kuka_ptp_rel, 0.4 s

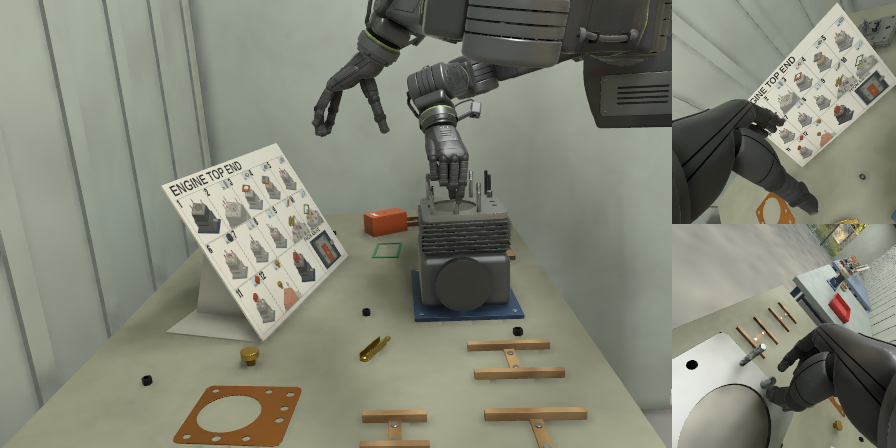R joints 75 4 -90 98 93 -57 -31, 319 173 942, 0 2 -100, -50 87 2, 11, tips 12 23 104, 13 56 105, 6 37 62, -9 34 55, -18 33 50. L joints 94 77 -83 132 67 -76 58, 453 270 1071, 0 0 -100, -100 0 0, 81, tips 13 10 103, 18 -89 104, 3 -90 105, -11 -90 102, -24 -88 86. Torso joints 737. Base. Camera 72 1124 1184, 43 -86 -27, -90 -43 -8

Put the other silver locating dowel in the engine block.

R: PTP_REL {A1 0.00, A2 -2.40, A3 -0.47, A4 -1.34, A5 -0.75, A6 -0.20, A7 1.49}
R: GRIP(10.3)
L: PTP_REL {A1 0.01, A2 -0.07, A3 0.00, A4 -0.01, A5 -0.01, A6 -0.04, A7 0.04}
